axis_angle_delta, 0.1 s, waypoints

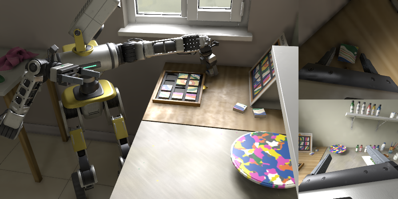R 432 -43 401, 65 76 -7, 74 -60 31, 110. L -10 727 28, -2 34 -94, 100 4 0, 76. Base. Camera 1419 -150 946, -79 26 -56, 35 94 -6

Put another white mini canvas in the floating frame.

left position: 0.0 0.0 -0.4
base: 0.0 0.0 0.0
